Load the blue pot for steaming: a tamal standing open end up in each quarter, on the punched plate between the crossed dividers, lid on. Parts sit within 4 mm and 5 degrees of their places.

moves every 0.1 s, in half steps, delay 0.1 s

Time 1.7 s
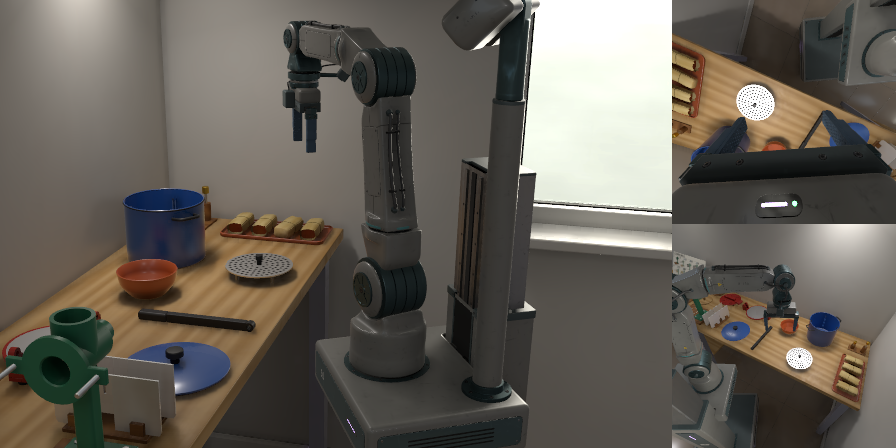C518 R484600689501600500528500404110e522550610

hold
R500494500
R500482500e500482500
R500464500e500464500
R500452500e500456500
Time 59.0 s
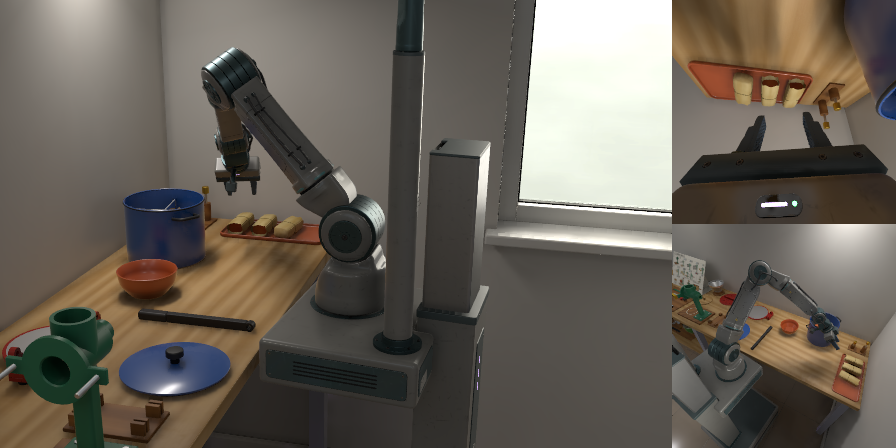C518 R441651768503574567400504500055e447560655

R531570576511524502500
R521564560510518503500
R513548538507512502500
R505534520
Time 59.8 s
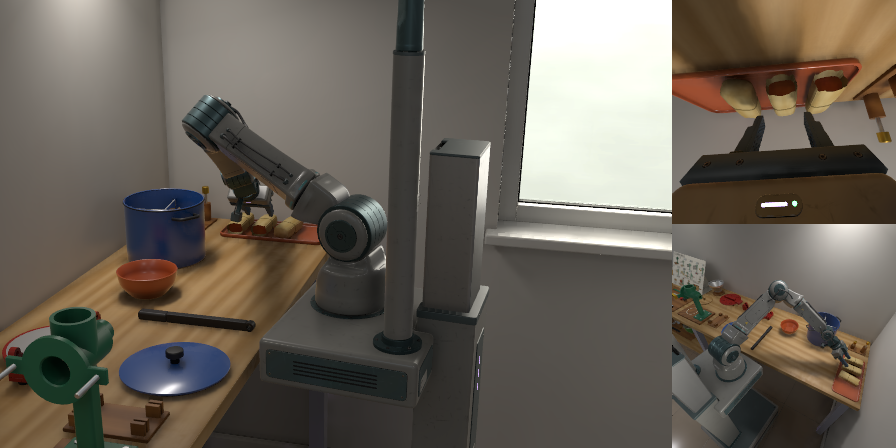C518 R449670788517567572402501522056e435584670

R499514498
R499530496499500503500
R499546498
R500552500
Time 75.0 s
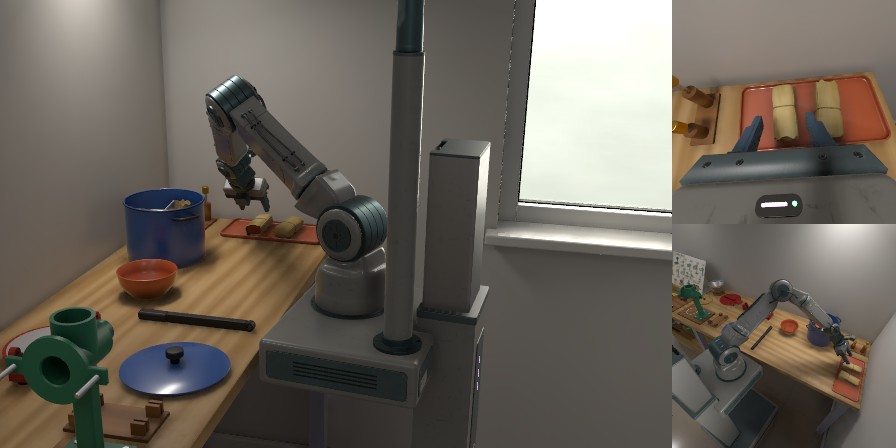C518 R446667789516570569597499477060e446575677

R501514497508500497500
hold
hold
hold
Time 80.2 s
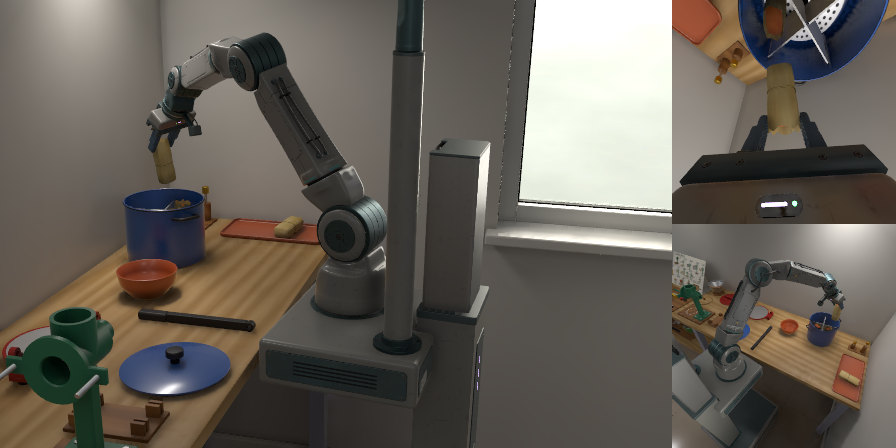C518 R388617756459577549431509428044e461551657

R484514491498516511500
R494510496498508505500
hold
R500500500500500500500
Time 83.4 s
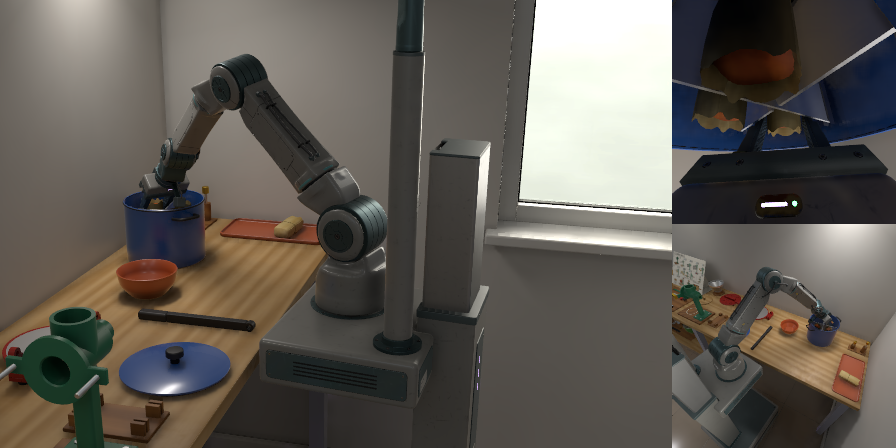C518 R383657753458574553421499439050e451562666

R500466500
R502444499
R507430502498502501500
R529432511489510500500e510480473
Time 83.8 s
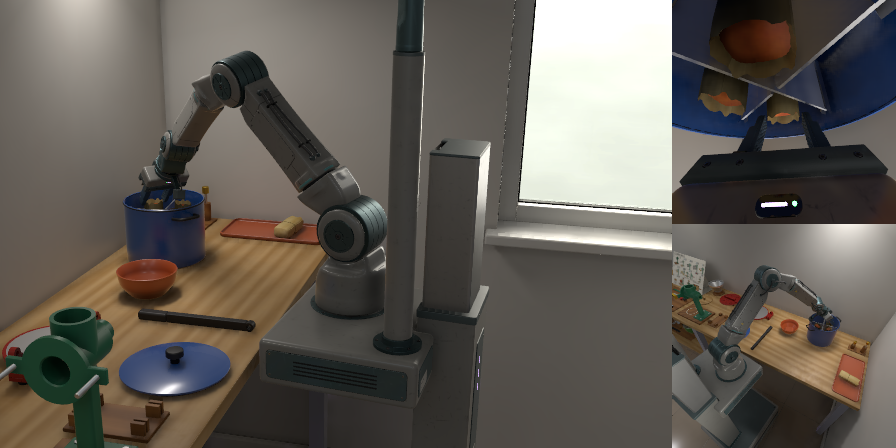C518 R383650753458574553421499439050e452559663

R557448524482518498503e508486487
R583468537473524495500
R602488543466530495503
R609504547464534494500
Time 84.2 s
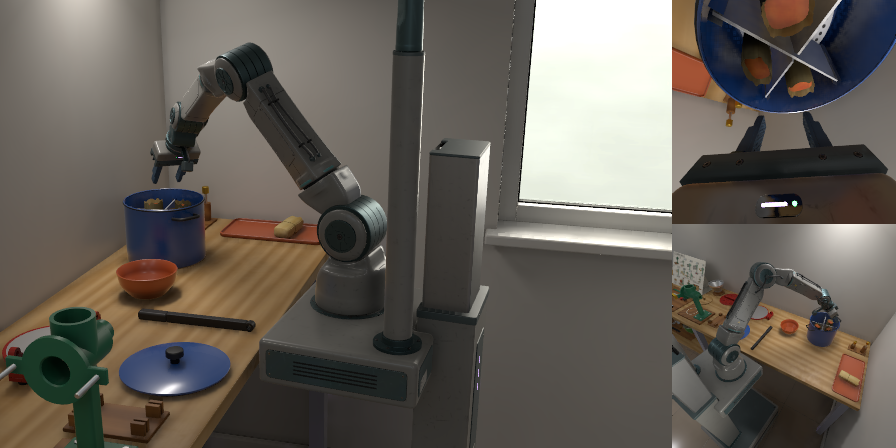C518 R394638758466581547414493449053e455556660

R609516545464534494503
R608524543464534494500
R608530543464534494500
R606536543464532494500
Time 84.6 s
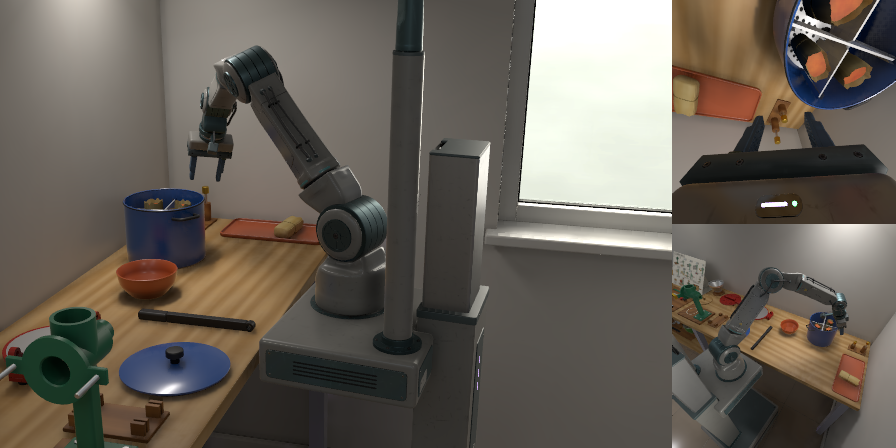C518 R418641768480593531404487476058e458559670

R604542542466532495503
R603546540466532495500
R600550537466530495500
R596556539466530495500
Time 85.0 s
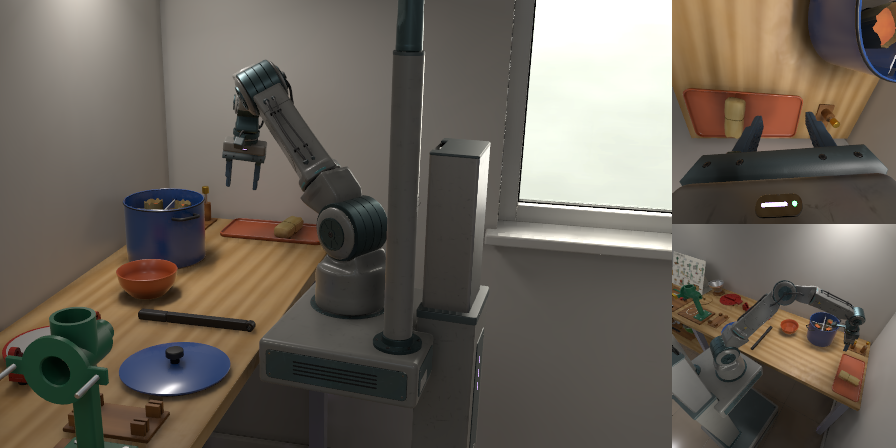C518 R441649777489599509401489503061e462569687

R594560537468530494500
R583562532473526495500
R566558526478522497500
R544546516485514499500
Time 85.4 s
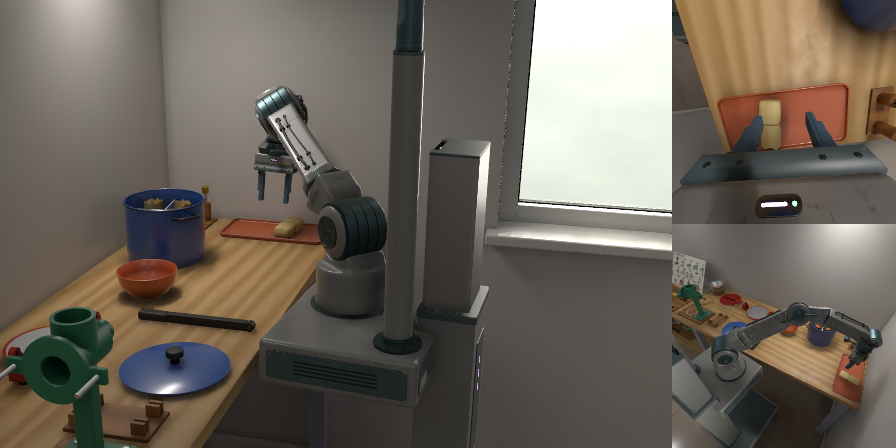C518 R461662785493599487404497527061e470586706

R524534509491506499500
R507518502497502499500
hold
R500498500
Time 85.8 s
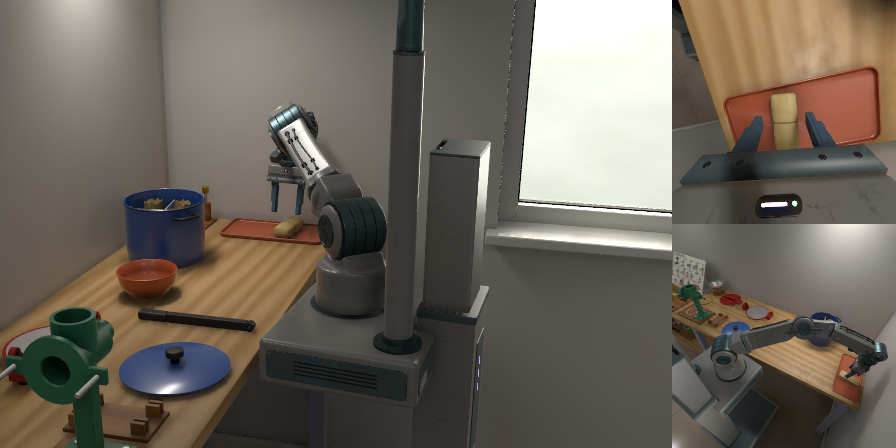C518 R467670787493598480406500534061e476596712

hold
hold
hold
R500514500
R500530500
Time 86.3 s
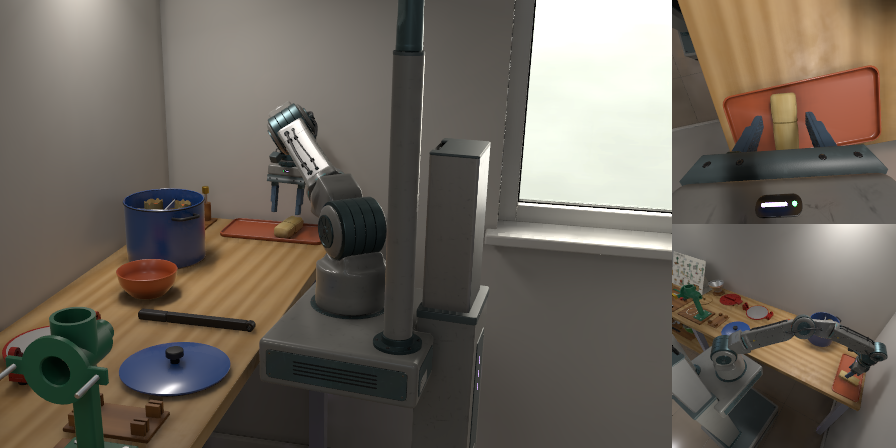C518 R467670787493598480406500534061e475595712

R500546500499500498500
R500552500e489530506
R500544500
R498528501
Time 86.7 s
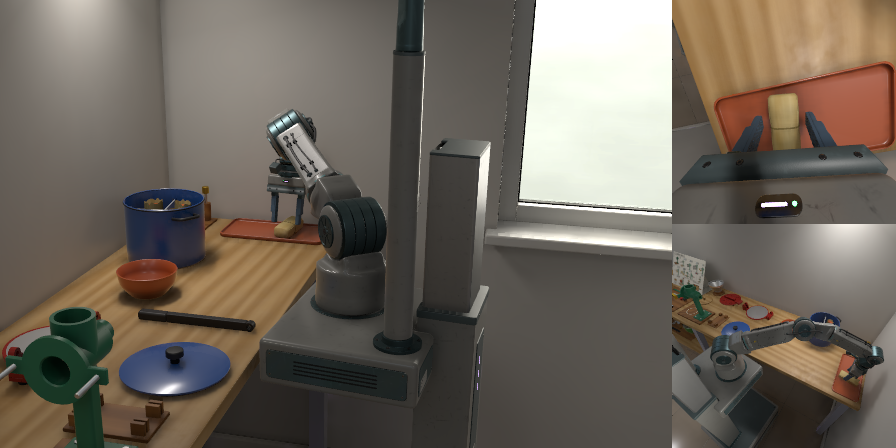C518 R467678787494598480406501533061e474600713

R500512500
hold
hold
R499500498500500500460
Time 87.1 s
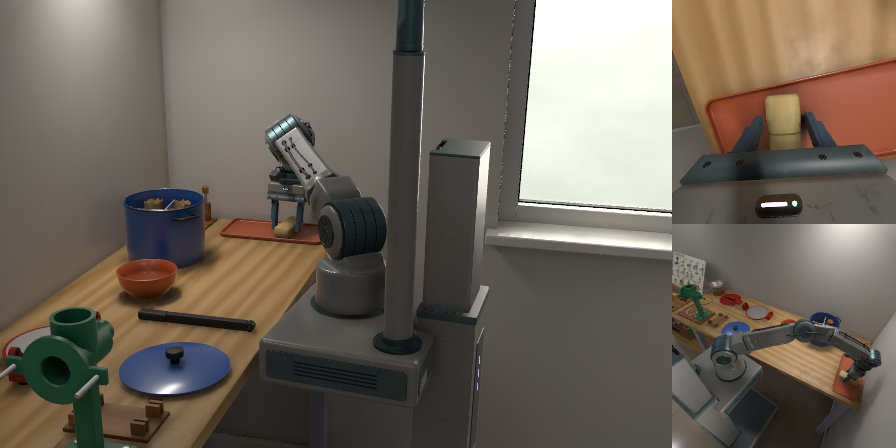C518 R467682787494598480406501533061e474602714

R500500500500500500460
R500500500500500500460
R500500500500500500490
R500500500500500500490
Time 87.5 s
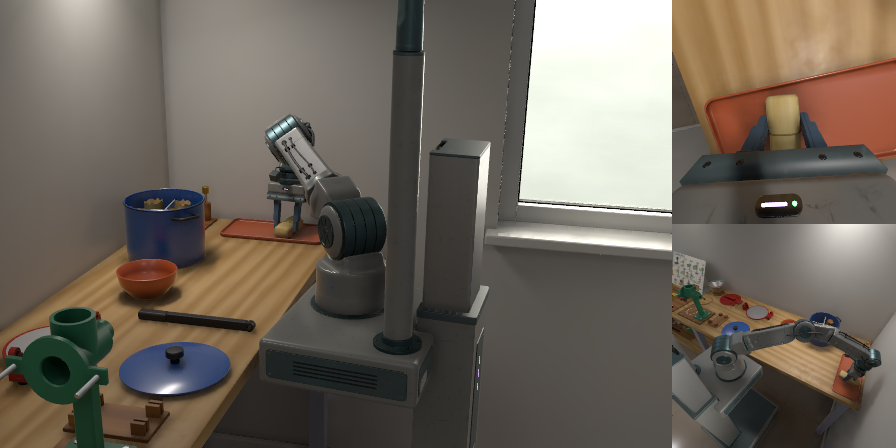C518 R467682787494598480406501533045e474602714

R500500500500500500490
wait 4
R500484500
R499466498500502500500
R500444494501508502500
R498434488500518500500
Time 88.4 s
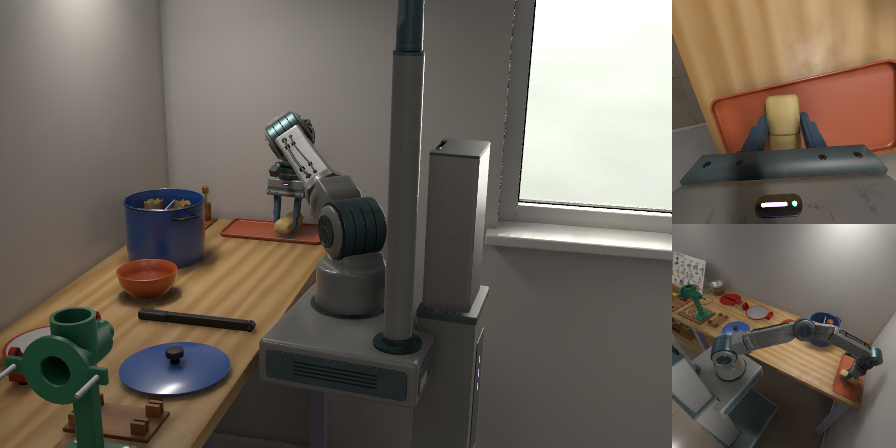C518 R467678787493598480406501535045e474600713

R494444483500536500500
R488468479500552500500
R483488483500562500500
R480498492500566500500
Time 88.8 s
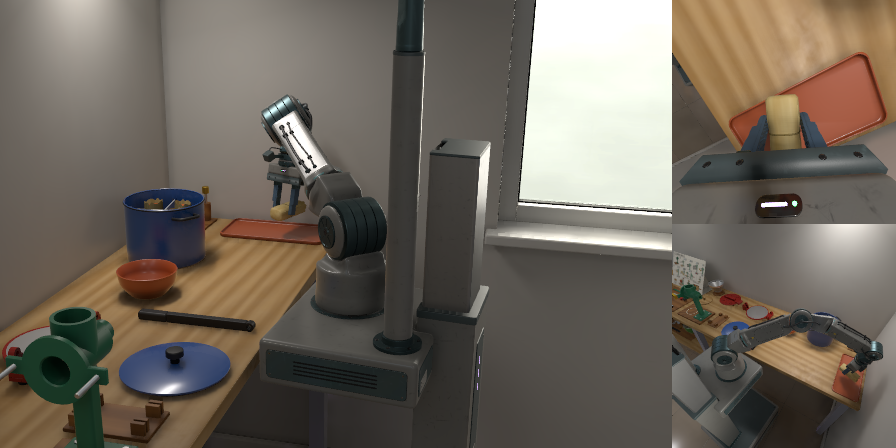C518 R465668783487598484421500561045e472590708

R475508502500568500500
R472514512500568500500e475506490
R467520522500568500500e475518494
R466524531500568500500e479526501
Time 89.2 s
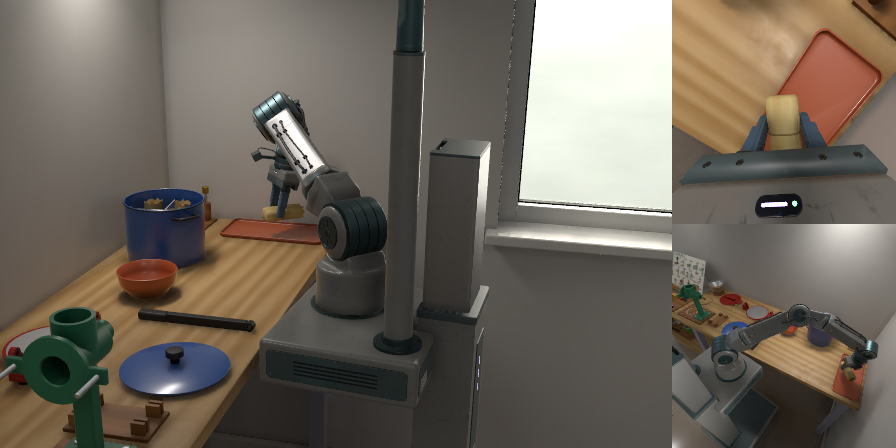C518 R460670784481598492461500592045e468587705

R465526540500566500500
R465530544500562500500
R468534541501550502500
R476532534503538501500
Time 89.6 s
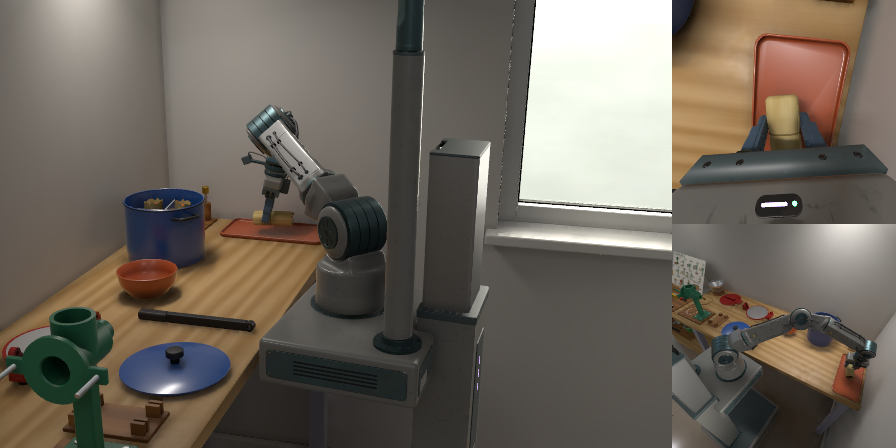C518 R452677793479598501508501600045e464595707

R486526522502522499500
R493516511500510500500
R498508505
hold
